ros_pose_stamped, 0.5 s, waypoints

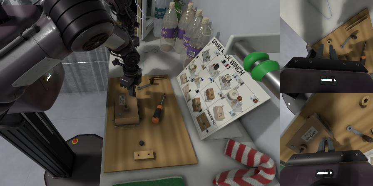R 419 68 82, 0 0 -100, 58 82 0, 8. L 415 272 155, 0 0 -100, 76 -65 0, 19. Base. Camera 411 -460 626, 6 69 -72, 100 -9 0
right_pose: {position: {x: 0.4189, y: 0.0681, z: 0.0822}, orientation: {x: 0.304, y: 0.953, z: 0.000, w: 0.001}}
right_gripper: {position: 0.0079}
left_pose: {position: {x: 0.4149, y: 0.2715, z: 0.1553}, orientation: {x: 0.907, y: 0.421, z: 0.000, w: 0.001}}
left_gripper: {position: 0.0187}
base: {forward: 0.0000, left: 0.0000, turn_left: 0.000}

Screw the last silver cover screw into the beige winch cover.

right_pose: {position: {x: 0.4192, y: 0.0679, z: 0.0815}, orientation: {x: 0.541, y: 0.841, z: 0.003, w: -0.001}}
right_gripper: {position: 0.0000}
left_pose: {position: {x: 0.4150, y: 0.2713, z: 0.1554}, orientation: {x: 0.907, y: 0.421, z: 0.000, w: 0.001}}
